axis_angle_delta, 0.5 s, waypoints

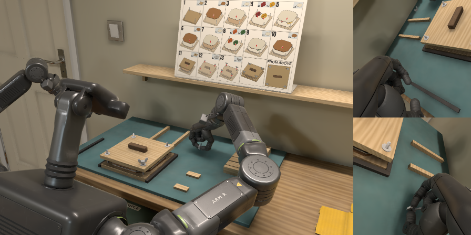R 675 -89 33, 0 0 -100, 29 96 0, 1, tips 18 34 106, 18 57 108, 7 44 65, -10 41 57, -21 40 52. L 495 309 130, 0 0 -100, -82 57 0, 16, tips 17 -25 107, 17 -68 108, 6 -44 74, -10 -40 66, -21 -39 59. Base. Camera -238 -512 578, 80 46 -39, 49 -87 -1

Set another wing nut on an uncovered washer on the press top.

right position: -2.3 2.5 1.9; rotation: 0.00 0.00 -1.00 31.9; gripper: 0.0; thumb: 0.0 0.5 -0.2; index: 0.1 -0.5 -0.2; middle: 0.0 0.1 -0.2; ring: 0.0 0.2 -0.2; little: 0.0 0.2 -0.2
left position: 0.0 0.0 0.0; thumb: 0.0 0.0 0.0; index: 0.0 0.1 0.0; middle: 0.0 0.0 -0.1; ring: 0.0 0.0 0.0; little: 0.0 0.0 -0.1
base: 0.0 0.0 0.0
